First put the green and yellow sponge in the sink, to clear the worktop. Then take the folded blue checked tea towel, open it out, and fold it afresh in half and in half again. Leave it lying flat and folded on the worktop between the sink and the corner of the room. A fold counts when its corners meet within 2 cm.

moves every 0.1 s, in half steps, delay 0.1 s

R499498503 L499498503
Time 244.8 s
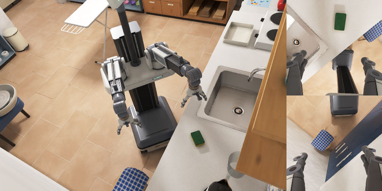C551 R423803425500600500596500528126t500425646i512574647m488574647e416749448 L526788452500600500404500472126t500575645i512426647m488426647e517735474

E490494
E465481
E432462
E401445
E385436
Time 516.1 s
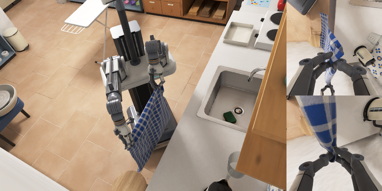C551 R431768380507593464577471442000t500490645i512505648m488507648e421720425 L476753461501591459587479456000t500503644i512490645m488492646e475714505

R546582540529500504500 L544582544515482505500
R551580538524500504500 L548580539524482504500
R550574535522500505500 L548572535529482504500
R545566531520500505500 L543564532527482503500
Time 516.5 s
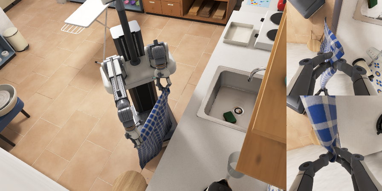C551 R442788390504599485578487438000t500490645i512505648m488506647e433736422 L486774470503596471594487467000t500503644i512490645m488492646e483731508

R535550524516500503500 L534550526521486503500
R525534518510500502500 L525534518514490502500
R512516512 L513516510
hold
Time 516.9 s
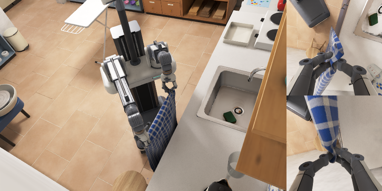C551 R449798394502600494578495437000t500489645i512505648m488506647e439743421 L493783475503599484596493474000t500503644i512490645m488492646e487736506

L498498504
hold
hold
hold
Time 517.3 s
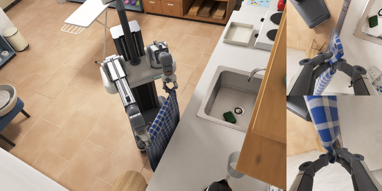C551 R449798395502600494578495437000t500489645i512505648m488506647e439743421 L493784475503599484596493474000t500503644i512490645m488492646e487736506

hold
L502498501
hold
hold
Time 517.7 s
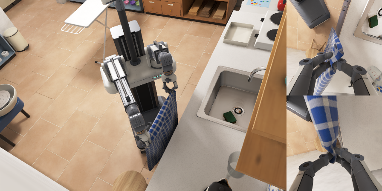C551 R449798395502600494578495437000t500489645i512505648m488506647e439743421 L493784475503599484596493474000t500503644i512490645m488492646e487736506

hold
hold
R513496495496498498500 L513494495502498501500
R529492489491496496500 L530490487
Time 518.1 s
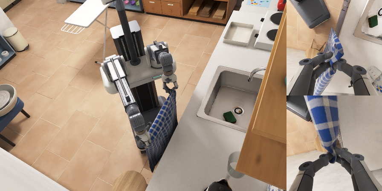C551 R449798394502600494578495437000t500489645i512505648m488506647e438743421 L493784475503599484596493474000t500503644i512490645m488492646e487736506

R548488480484494493500 L549488478503500499500
R562486473478492490500 L562484473504500500500
R568486469474492489500 L568482469505500498500
R570486470474492489500 L569482467505500498500
